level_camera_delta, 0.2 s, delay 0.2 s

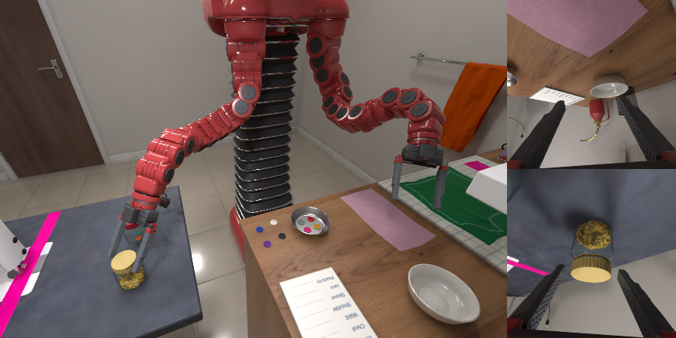R -325 499 361, -30 75 -59, 89 1 -45, 80. L 400 372 436, -28 67 -69, 93 0 -38, 80. Camera 505, 0 54 84, 100 0 0

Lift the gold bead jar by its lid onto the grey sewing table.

R511435522
